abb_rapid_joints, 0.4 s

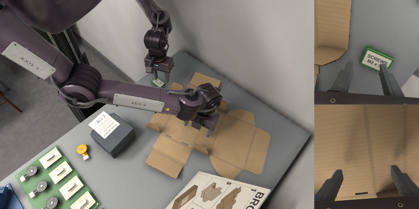R joints 29 -9 -28 50 -30 -78 -31, 519 19 41, 0 0 -100, 100 -2 0, 82. L joints -19 29 -23 113 -48 -74 -4, 282 166 46, 10 4 -99, -99 -8 -10, 44. Torso joints 886. Base. Camera 567 -350 749, -28 46 -84, 87 49 -2
T_ROB_R: MoveAbsJ [29.2,-8.8,-27.9,49.9,-30.4,-77.6,-30.7], vmax, fine, tool0;
T_ROB_R: g_MoveTo 81.5;
T_ROB_L: MoveAbsJ [-19.1,29.4,-23.2,113.3,-48.4,-73.8,-3.8], vmax, fine, tool0;
T_ROB_L: g_MoveTo 44.1;
Set_torso [886.2];
Set_base [0.0,0.0,0.0];

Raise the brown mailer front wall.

T_ROB_R: MoveAbsJ [32.7,-10.1,-28.5,43.8,-30.1,-75.3,-33.4], vmax, fine, tool0;
T_ROB_L: MoveAbsJ [-18.4,29.1,-23.8,112.6,-49.4,-72.0,-5.3], vmax, fine, tool0;
Set_base [0.0,0.1,0.0];
